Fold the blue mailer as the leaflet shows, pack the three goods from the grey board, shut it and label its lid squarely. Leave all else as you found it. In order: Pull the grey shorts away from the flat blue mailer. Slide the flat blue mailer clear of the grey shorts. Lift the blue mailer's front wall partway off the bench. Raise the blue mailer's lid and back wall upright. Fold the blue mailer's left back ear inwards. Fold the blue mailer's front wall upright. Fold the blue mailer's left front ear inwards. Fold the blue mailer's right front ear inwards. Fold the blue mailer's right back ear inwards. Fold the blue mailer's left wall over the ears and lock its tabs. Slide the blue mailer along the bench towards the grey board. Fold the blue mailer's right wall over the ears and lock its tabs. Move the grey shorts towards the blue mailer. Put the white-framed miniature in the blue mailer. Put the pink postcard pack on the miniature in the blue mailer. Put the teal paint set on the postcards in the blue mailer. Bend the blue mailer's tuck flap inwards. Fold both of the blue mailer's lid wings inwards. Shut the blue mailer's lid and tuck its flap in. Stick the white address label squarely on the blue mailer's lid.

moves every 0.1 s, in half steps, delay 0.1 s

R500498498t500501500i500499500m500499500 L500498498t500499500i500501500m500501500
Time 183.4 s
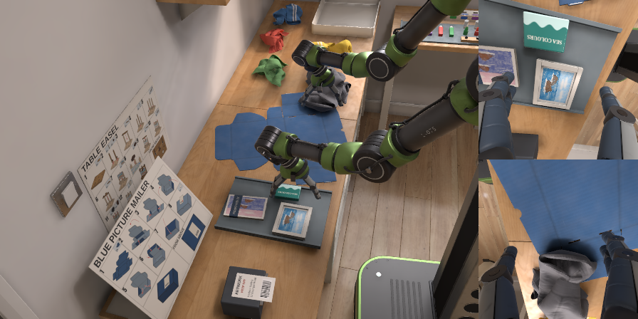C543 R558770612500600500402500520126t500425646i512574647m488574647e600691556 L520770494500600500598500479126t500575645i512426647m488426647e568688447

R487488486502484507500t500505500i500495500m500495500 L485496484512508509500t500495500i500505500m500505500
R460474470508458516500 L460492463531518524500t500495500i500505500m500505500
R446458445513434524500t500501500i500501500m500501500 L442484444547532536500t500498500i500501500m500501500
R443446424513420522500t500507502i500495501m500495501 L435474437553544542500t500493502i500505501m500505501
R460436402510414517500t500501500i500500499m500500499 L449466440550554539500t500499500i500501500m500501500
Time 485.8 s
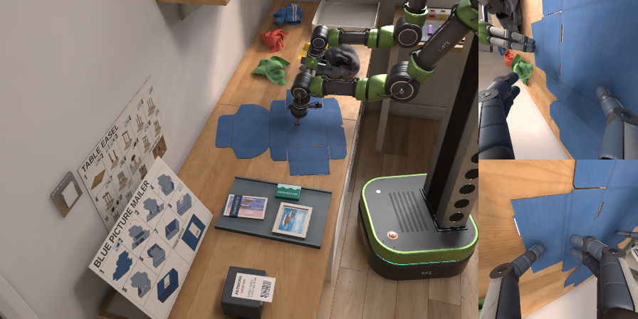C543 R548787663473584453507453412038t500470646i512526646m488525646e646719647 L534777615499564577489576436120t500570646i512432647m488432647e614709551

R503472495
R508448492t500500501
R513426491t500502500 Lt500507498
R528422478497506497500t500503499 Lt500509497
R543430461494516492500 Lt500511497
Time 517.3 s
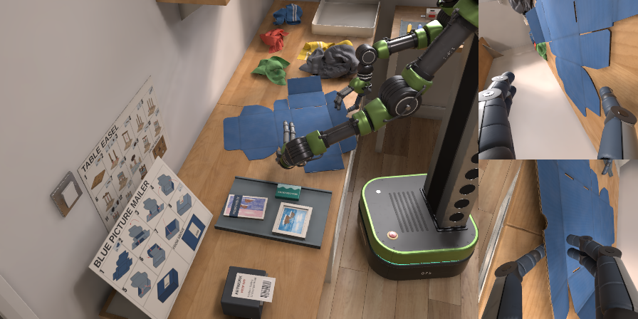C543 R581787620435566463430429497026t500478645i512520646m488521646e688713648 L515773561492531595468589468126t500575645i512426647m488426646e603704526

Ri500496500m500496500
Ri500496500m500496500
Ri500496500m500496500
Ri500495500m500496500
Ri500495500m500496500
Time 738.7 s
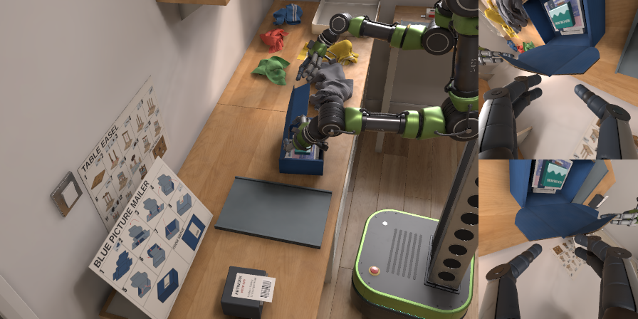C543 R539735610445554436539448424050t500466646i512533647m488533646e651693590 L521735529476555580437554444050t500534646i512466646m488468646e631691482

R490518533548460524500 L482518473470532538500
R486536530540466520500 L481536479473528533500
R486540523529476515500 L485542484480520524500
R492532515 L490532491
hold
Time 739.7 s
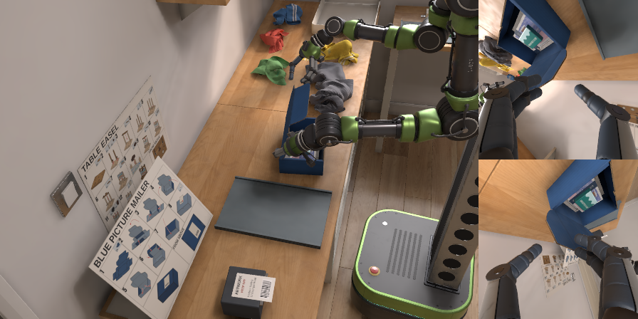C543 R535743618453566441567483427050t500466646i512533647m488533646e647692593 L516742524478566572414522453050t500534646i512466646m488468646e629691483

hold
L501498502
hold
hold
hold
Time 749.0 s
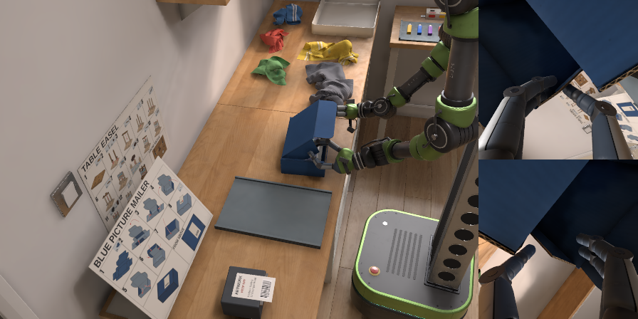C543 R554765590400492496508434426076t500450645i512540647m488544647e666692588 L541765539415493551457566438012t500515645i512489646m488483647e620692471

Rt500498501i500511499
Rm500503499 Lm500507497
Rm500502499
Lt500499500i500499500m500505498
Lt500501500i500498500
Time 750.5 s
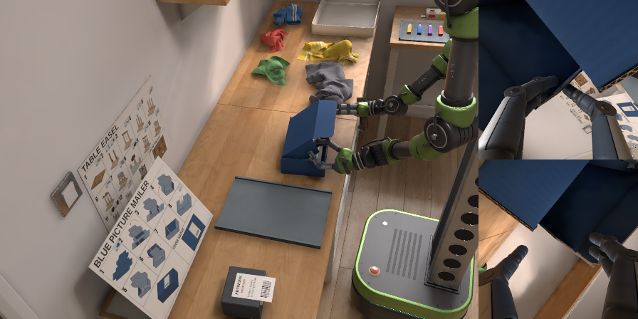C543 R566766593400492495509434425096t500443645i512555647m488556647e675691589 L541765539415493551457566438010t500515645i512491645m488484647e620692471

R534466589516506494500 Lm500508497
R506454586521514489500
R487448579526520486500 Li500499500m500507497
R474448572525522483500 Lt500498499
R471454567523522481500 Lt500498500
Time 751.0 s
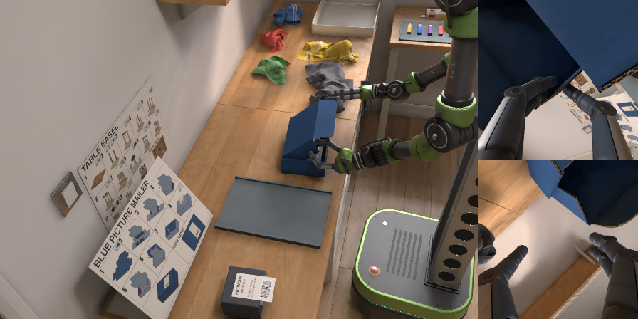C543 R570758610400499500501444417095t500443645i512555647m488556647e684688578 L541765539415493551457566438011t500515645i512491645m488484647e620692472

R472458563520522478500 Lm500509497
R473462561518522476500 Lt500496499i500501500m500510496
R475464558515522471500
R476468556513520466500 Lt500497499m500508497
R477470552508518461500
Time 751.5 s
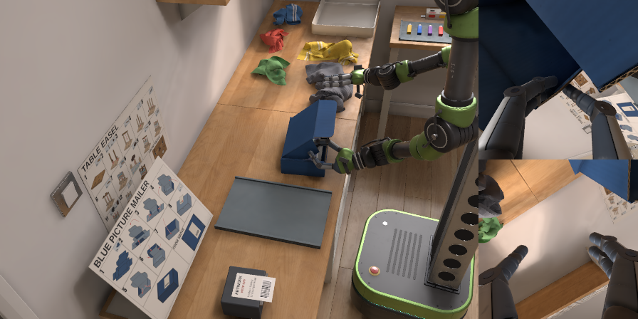C543 R565750623402514516480458412095t500443645i512555647m488556647e685688578 L541765539415493551457566438010t500515645i512491645m488484647e620692471

R478472548505516456500 Lt500498499i500499500
R477474542498512450500 Lt500499500m500507498
R476478531492508442500
R470482511481500436500 Lt500498500m500509497
R465490485470490431500
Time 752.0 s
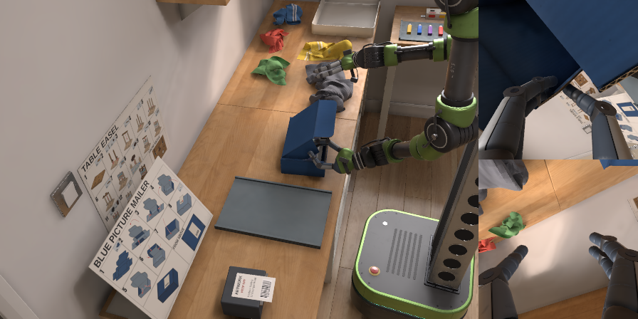C543 R560745633414544525459469414095t500443645i512555647m488556647e681689579 L541765539415493551457566438011t500515645i512490645m488484647e620692471

R454500454459474432500 Lm500507497
R444510428449460438500
R433522405445446449500 Lt500499500i500499501m500506498
R424532391442438461500
R418540383440430475500
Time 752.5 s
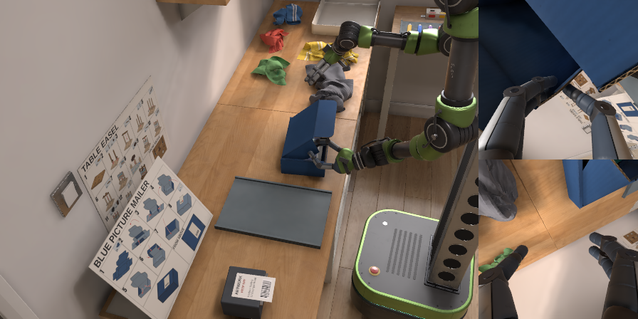C543 R550748621439579490463461416095t500443645i512555647m488556647e662693585 L541765539415493551457566438011t500515645i512490645m488483647e620692471

R411548383441426488500 Lm500506498
R409556391446424503500 Li500499500m500505498
R409562401451426517500 Lt500500499m500504499
R415564419459432525500
R425560436466442529500 L502500500502500500500m500505499
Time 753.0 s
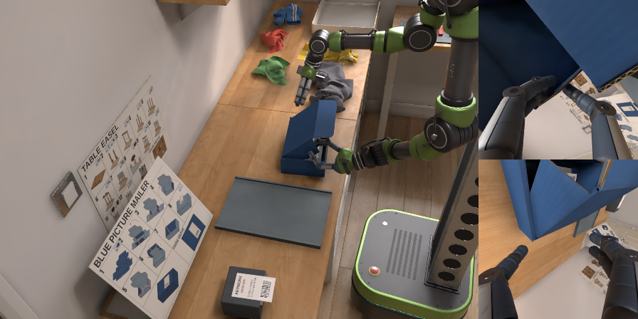C543 R532758597463566435503431428095t500443645i512555647m488556647e636690593 L541765539414493551457566438012t500515645i512488646m488483647e620692471

R448546460478462523500 Lt500498499i500502499m500508497
R472526481488480514500 Lt500495499i500504499m500511496
Lt500493498i500505498m500512495
Lt500493498i500504498m500513495
Lt500495498i500502499m500510496
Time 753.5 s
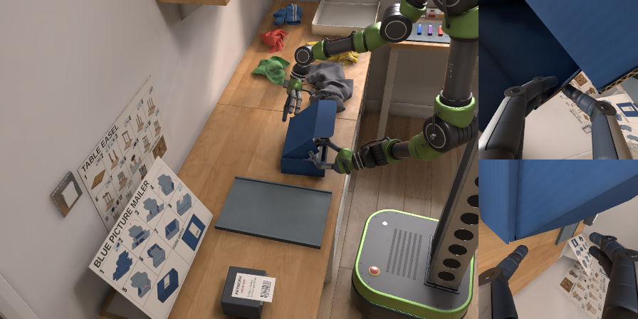C543 R524765591472553420527424441095t500443645i512555647m488556647e618683600 L541765539414492551457566438009t500514644i512491645m488484647e619692471

Lt500496499i500500501m500509497
Lt500497499i500499501
Lm500508497
R502502499 Lt500498500i500498501
Lt500499500m500507498
hold
R502498500 Lt500499500i500498500m500506498
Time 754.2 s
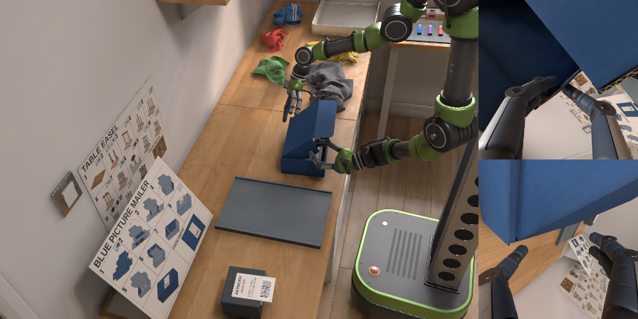C543 R524765590472553420527424440095t500443645i512555647m488556647e617683600 L541765539414492551457566438010t500515645i512491645m488484647e619692472

R502498500 Lt500500501i500498500
Li500498500m500505498
hold
R501502494500500502500 Li500498501m500504499
R501512480501498504500 Lt500501500
R500522467502496507500 Lm500504499
R503526462504494509500 L500498500m500504499
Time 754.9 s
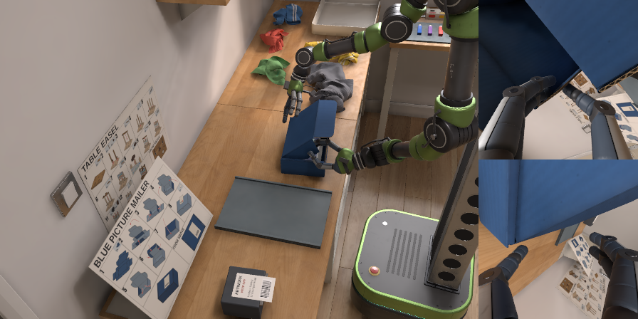C543 R524766589472553420528425440095t500443645i512555647m488556647e617683600 L541765539414492551457566438013t500515646i512488646m488483647e620692471

R507522465503494511500 Li500499500
R513516472503494511500 Lm500503499
R515510481504494509500 Lm500504499
Lt500499500
Lt500499499i500501500m500505498
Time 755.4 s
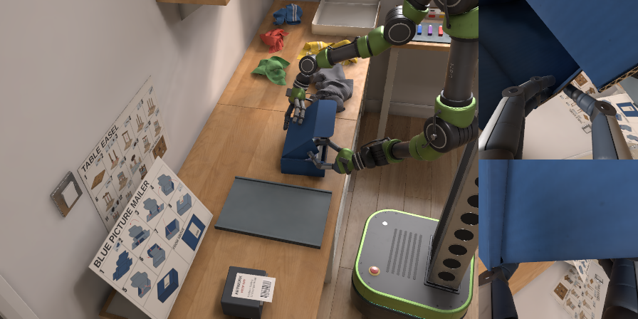C543 R525770583472553420535428440095t500443645i512555647m488556647e619684597 L541765539414492551457566438014t500516646i512487646m488483647e620692471

hold
hold
Ri500501500 Lt500497499i500502499m500507497
Lt500496499i500503499
Lt500498500i500501500m500503500
Lt500501500i500498500m500499500
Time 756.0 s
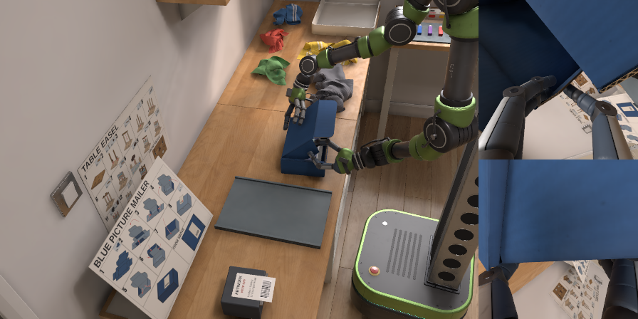C543 R525770583472553420536429440096t500443645i512555646m488556647e620685597 L541765539414492551457566438012t500516645i512489646m488484647e620692471

Lt500503500i500496501m500498500
Lt500504500i500495501m500497500
Lt500505500i500494500m500496500
Lt500511500i500487500m500490500
Lt500514500i500487500m500490499
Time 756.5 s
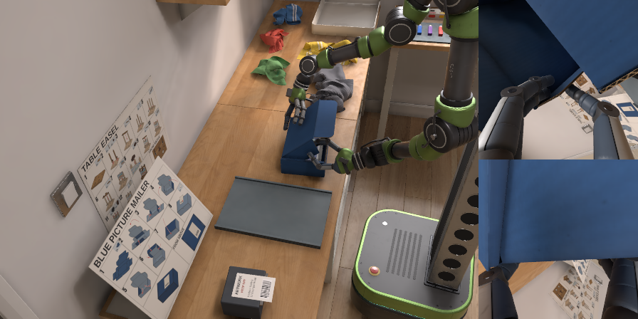C543 R525770583472553420536429440096t500443645i512555646m488556647e620685597 L541765539414492551457566438020t500520645i512485646m488481647e620692471

Lt500513500
L502500499t500504500i500495500
Lt500498500m500499500
hold
Li500499500
hold
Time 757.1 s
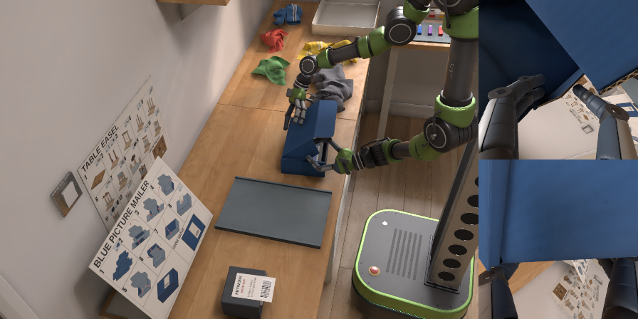C543 R526770583472553420536429440096t500443645i512556646m488556647e620685597 L541765539415492551457566439042t500530645i512471646m488471646e620692471

Ri500500501 L504498499
L509498496
L517500490
L534502480
L551504467
L564502448498502501500
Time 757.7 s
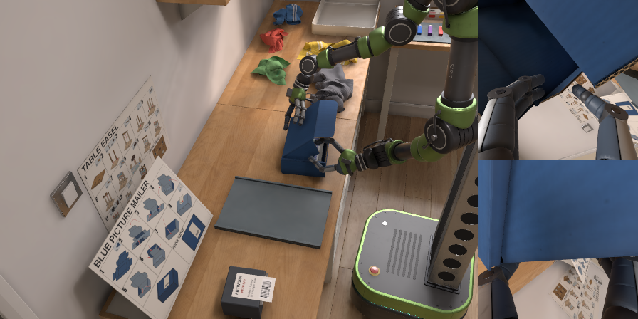C543 R526770583472553420536429440096t500443645i512556647m488556647e620685597 L543765538414492551457566438042t500530645i512471646m488471646e620691470

L567498430
Ri500499499 L557490421497500497500
L545484425498496491500
L544478455501488478500
L555478495505480464500
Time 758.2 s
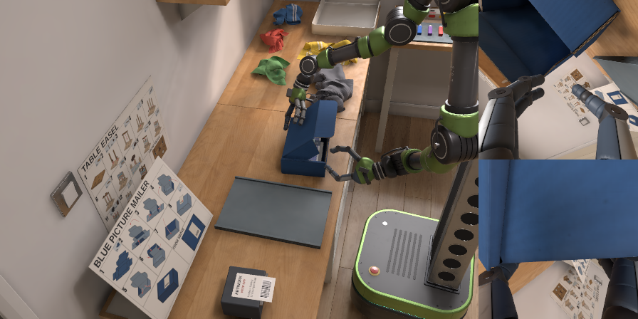C543 R526770583472553420536429440096t500443645i512556646m488556647e620685597 L555764524414496551460566437042t500530645i512471646m488471646e618688456

L568478535507472448500
L580478559506466434500
L583476572507462423500
Ri500500501 L581474580508460419500
L572472584510458418500
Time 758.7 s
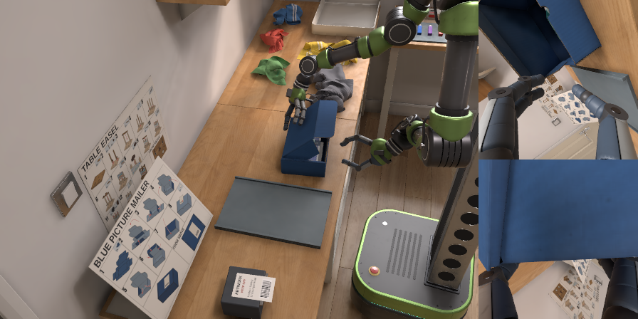C543 R526770583472553420536429440096t500443645i512556646m488556647e620685597 L569761530410530532503576436042t500530645i512471646m488471646e608686450

L559472585510458418500
L546472588510456418500
R502500499 L534472589510456418500
L523472592510456418500
L512472594510458418500
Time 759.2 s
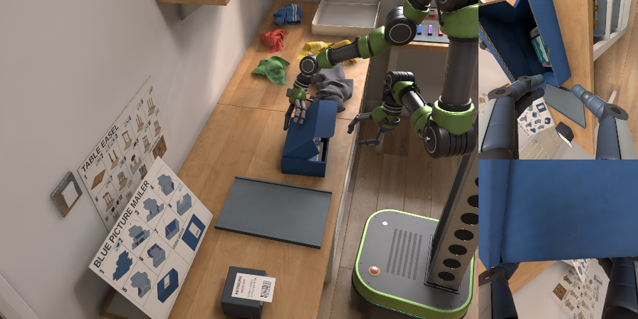C543 R526770583472553420536429440096t500443645i512556647m488556647e620685597 L580757546435575510562561450042t500530645i512471646m488471646e615690463

Ri500499500 L499474595510458418500
L490474592509458420500
L487478571507468438500
L490486541
hold
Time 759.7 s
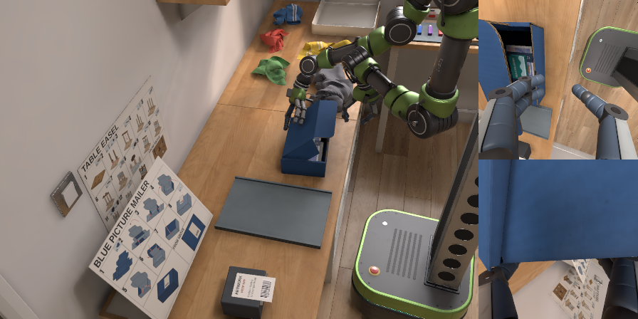C543 R526770583472553420536429440096t500443645i512556647m488556647e620685597 L581753563477597503593523473042t500530645i512471646m488471646e613693487

hold
Ri500498500
hold
R504500499501498504500 L500504500
R506502499502496509500 L499520504
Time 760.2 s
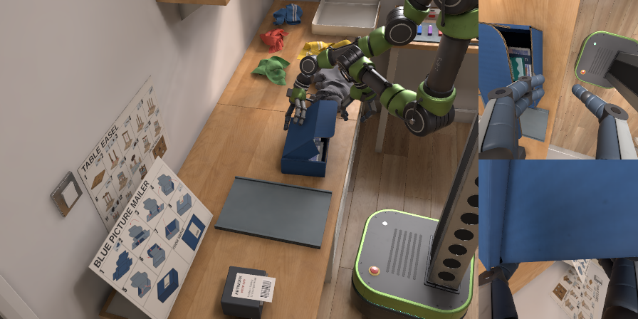C543 R526770583472553420536429440096t500443645i512556646m488556647e620685597 L581753565483598504595517476042t500530645i512471646m488471646e611693489

R510504500503492511500 L497534505502498500500
R511504499505492512500 L495542505
R508502500503492511500 L489542503501498502500
Ri500496501 L484542504502500509500
Ri500495501 L478542505504500516500
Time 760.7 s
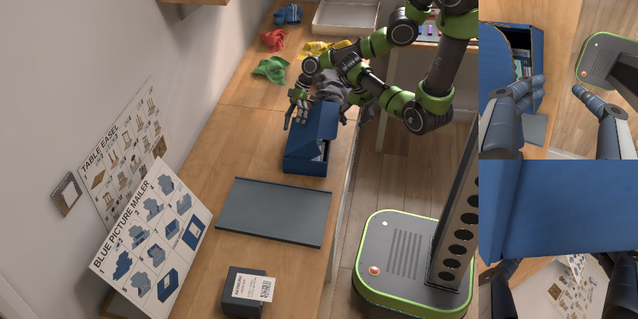C543 R527771583472553420543432440097t500443645i512558646m488556647e622685596 L579759566482598504596518477040t500530645i512473646m488473646e611693491

Ri500495501 L474542506505500522500
Ri500494501 L471540507506500526500i500496501m500496501
L469536507507500529500i500495501m500495501
R509504498i500493501 L465532508507500529500i500494501m500494501
Ri500492501 L463528509507500529500i500493501m500494501
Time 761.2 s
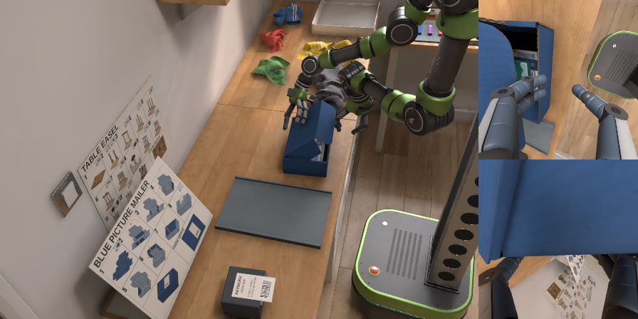C543 R526770583471552419543432441097t500443645i512558646m488556647e621685597 L574768567467594507591534478039t500530645i512474646m488474646e611693490

L459520508509500531500m500493501
Ri500491501 L456506510510500535500i500492500
R513508497505494503500 L458492510511500540500m500492500
R517512496506492508500i500490501 L463484509511498540500i500491500
R522516495509486515500i500489501 L473486508510498535500i500491501m500491500
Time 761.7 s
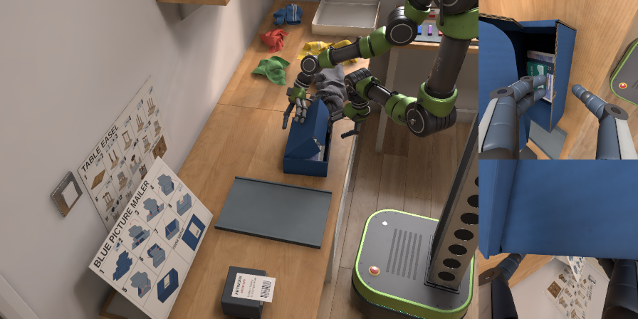C543 R526770584471552419543432441098t500443645i512560646m488556647e621685597 L566771569446584512581555480039t500530645i512474646m488474647e612693488

R519514498512482528500i500489501 L489504503506500524500i500493501
R518514502514476536500i500489501 L502522500504500516500
R524518504517474541500i500489501 L509534498
R526522504516474537500 L511534499i500496501m500496501
R524520504514482528500 L506522499i500496501
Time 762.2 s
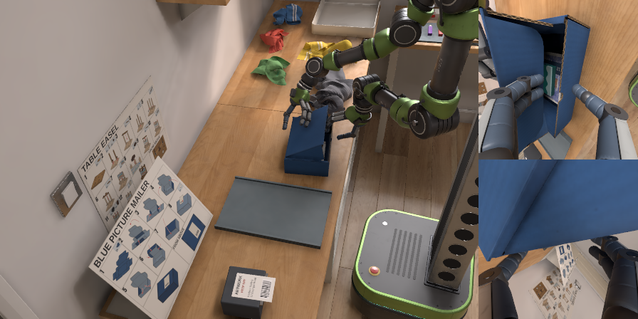C543 R528772583472552419561445443096t500443645i512557646m488556647e624686597 L565774569435574515572567482043t500530645i512470647m488470646e613693486

hold
Ri500489501
hold
Ri500488501
Lm500492501
R515512499i500487501 L507496498i500492500m500491501
L522494495
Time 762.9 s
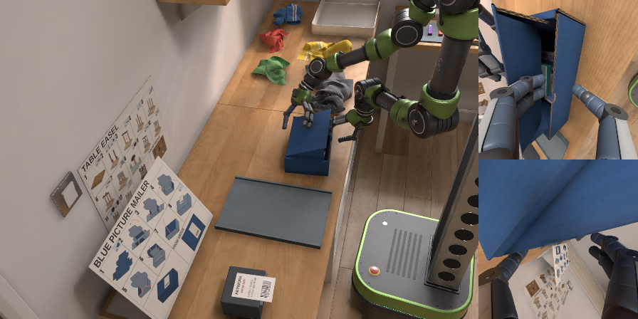C543 R529772584471552420567451444096t500443645i512557646m488556647e625687597 L566776569435574515572567482040t500530645i512473647m488473647e613693487

L531482493i500492500
Ri500487502 L532466494i500492500m500491500
L524440494500500498500
L514420493499500494500i500497500m500495500
Ri500493500 L497422487496500483500i500504500m500503500
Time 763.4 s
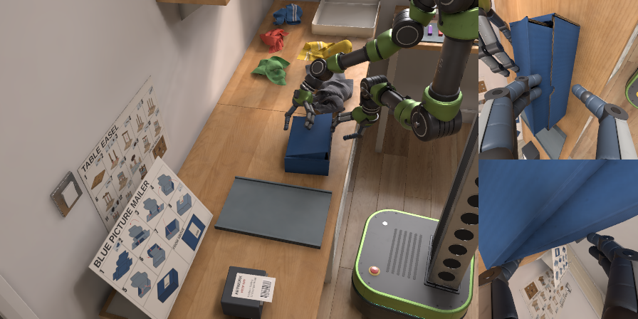C543 R531774584472553420568452445093t500443645i512551648m488556647e626687596 L570772568435574515572567483047t500530645i512466647m488465647e614693483

R502500500501498502500i500494500 L478438482491500469500i500506500m500506500
Ri500495500 L463456476488500458500m500506500
Ri500496500 L456466477489500454500
Ri500498500 L465476483493500463500
R502500500i500498500 L480486489495500478500
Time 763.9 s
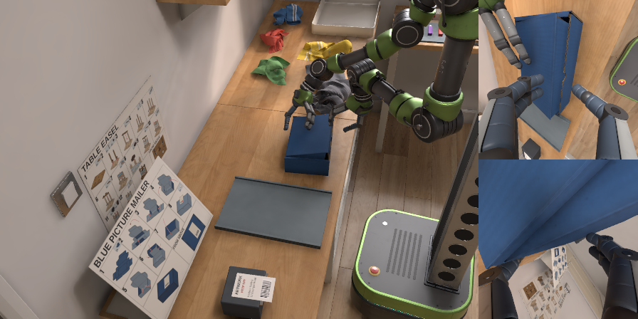C543 R531774584472553420569453445093t500443645i512551648m488556647e626687597 L568760565449585512583553480043t500530645i512470647m488469647e614693484

Ri500499500
hold
Ri500499499
Ri500500499
Ri500501499 L500510502
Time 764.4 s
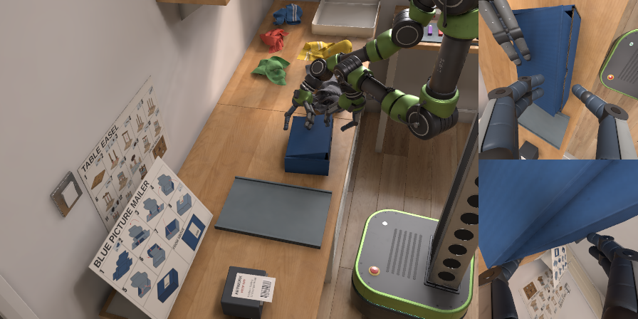C543 R531774584472553420569453445094t500443645i512552647m488556647e626687597 L564758563460591509589541478042t500530645i512471647m488470647e613693486

Ri500502500 L493534504
R502496500500502498500i500502500 L490554506
R501492504498506491500i500503500 L491562504
R500484510494512482500 L496558501
R498476518490516473500 L500550498
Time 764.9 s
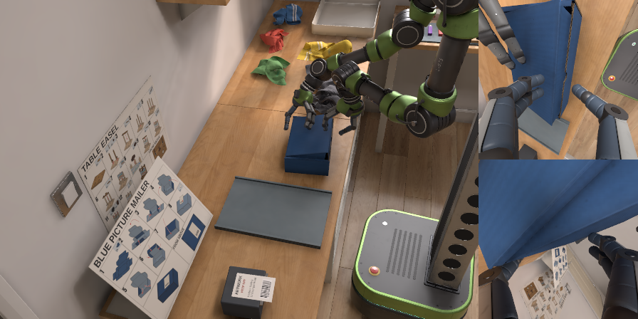C543 R531774584472553420568452444095t500443645i512554646m488556647e627687596 L563765564460591509589541478042t500530645i512471647m488470647e611693489

R498472524489518470500 L504542499
R497472530492516475500 L507540498
R501474531496512484500 L506538499
R502474533497508489500 L504532499m500501499
R508474535 L504524499i500501500
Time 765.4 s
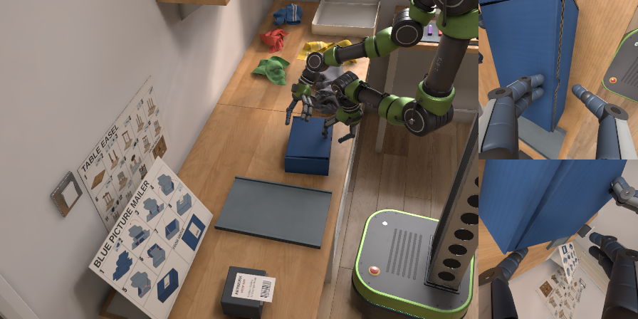C543 R530769589472553420553439441095t500443645i512555646m488556647e626687597 L563774564460591509589541478043t500530645i512470647m488470647e610693490

R510470542498502493500
R511470538499502496500
R508478527
hold
R503496503 Li500503500
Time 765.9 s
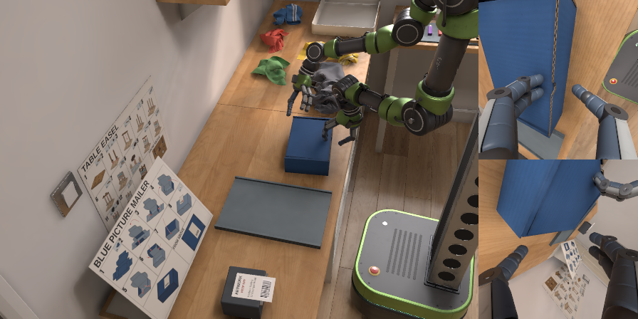C543 R532764596472553420548436441095t500443645i512555646m488556647e628687599 L563777564460591510588542479043t500530645i512469647m488470646e610692491

Lm500502501
Li500504500
L500502498t500498500
L500482498499500498500t500496500i500506500m500505500
L499454498t500496500
L464436489507498498500t500496500i500505500m500505500
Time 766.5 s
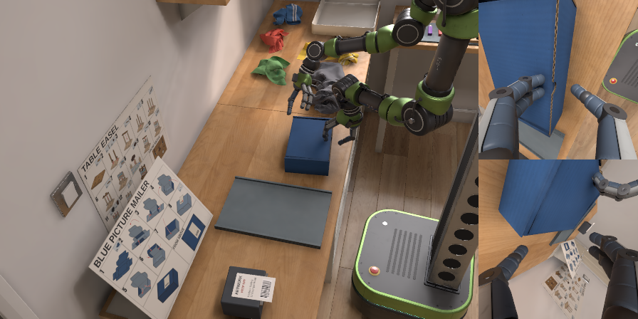C543 R532763597472553420548436441095t500443645i512555646m488556647e628688599 L563776564460591509589541478038t500527645i512473647m488473647e610693490

R502496499 L419434476515498498500t500496500i500505500m500505500
R523468489 L382442461523496499500t500496500i500504500m500505500
R549430477 L363450447524496502500t500496499i500504499m500504499
R574402467498498501500 L360454434525496506500t500499500i500502500m500502500
R590388460 L363456423524496510500t500496499i500504499m500504499
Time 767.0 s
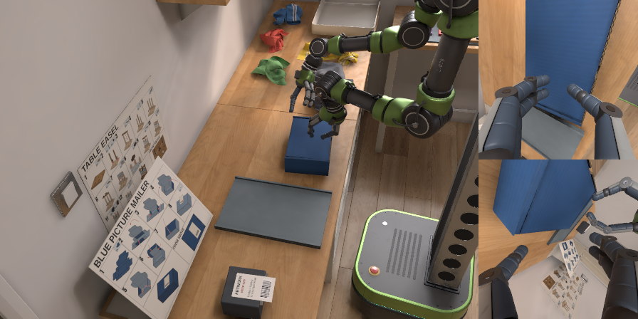C543 R536758595472553420548436440095t500443645i512555646m488556647e633689597 L545764559461590519590542485025t500522645i512479646m488479646e610693488

R604392456 L370458410523496514500t500500501i500500501m500500501
R610400453 L374462401523496516500i500499500m500499500
R618416449498500500500 L382466393520496517500
R622432448500500498500 L389468384518496519500
R597454458 L399470376516496520500
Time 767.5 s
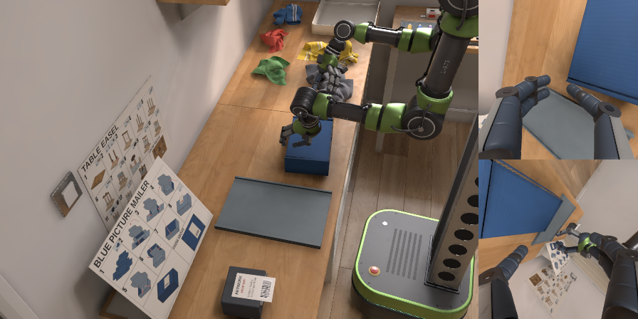C543 R557737587472553420549436441095t500443645i512555646m488556647e657693586 L518756540453582533586551495025t500522646i512480646m488480646e608693488

R560474474 L407470368513496522500
L419472361511494523500
L426476356511494523500
L438478351508494525500
L447478347506494524500
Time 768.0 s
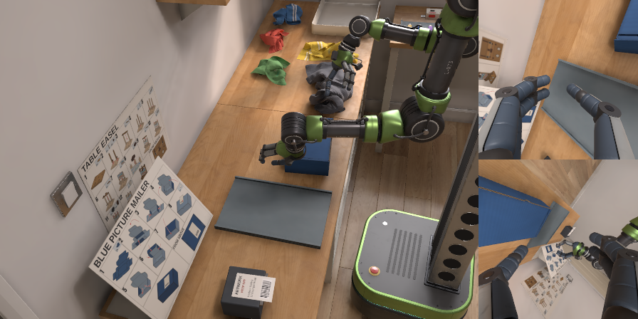C543 R566733582472553420548436440095t500443645i512555646m488556647e669692581 L500750513441570540578563503025t500522646i512479646m488479646e605692486

L463478342502494525500
L474480339500494525500
L486482338498494526500
L495484338496494526500
L505486338494494525500
